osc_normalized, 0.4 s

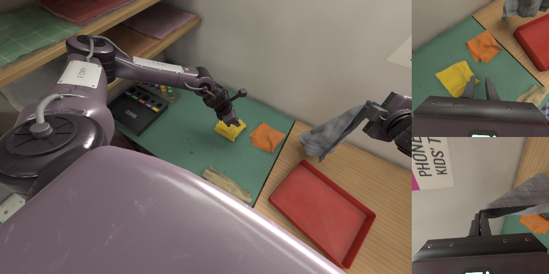R 658 -173 424, 85 22 -47, -45 -12 -88, 2. L 545 174 197, 38 -37 -85, -70 -71 0, 22. Base. Head 35 59. Camera 111 39 798, 41 29 -86, 57 -82 0

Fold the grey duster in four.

[0.001, -0.001, 0.190, 0.000, 0.000, 0.000, 1.00, 0.001, 0.002, 0.189, 0.000, 0.000, 0.000, 0.59, 0.000, 0.000, 0.000, 0.000, 0.000]
